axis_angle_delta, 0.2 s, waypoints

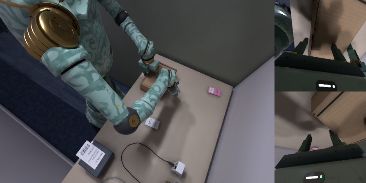R 482 -174 69, 40 16 -90, -37 93 0, 60. L 369 -60 74, 21 -17 -96, 76 -60 27, 78. Base. Camera 227 -551 765, 5 49 -87, 99 -10 1

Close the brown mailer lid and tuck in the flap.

right position: 0.0 -0.4 1.4; rotation: -0.85 -0.16 0.50 0.5; gripper: 4.6
left position: -0.2 0.3 0.9; rotation: 0.55 0.81 0.21 1.1; gripper: 7.7
base: 0.0 0.0 0.0
